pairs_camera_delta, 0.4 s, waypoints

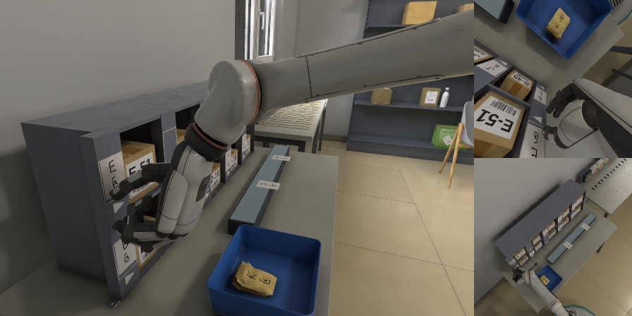R -196 88 498, -93 19 30, 23 97 8, 31, tips 22 41 177, 34 93 178, 9 93 178, -14 58 93, -30 56 84. Base. Camera 485, 1 -93 -36

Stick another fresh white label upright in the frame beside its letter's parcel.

position x=+1 y=-23 z=-11 rotation rx=+0.0 ry=-0.1 rz=+0.0 grip=+1 thumb thumb_x=+0 thumb_y=-1 thumb_z=+0 index index_x=+0 index_y=+0 index_z=+0 little little_x=+0 little_y=+0 little_z=+0 | base forward=+0 left=+0 turn_left=+0.0
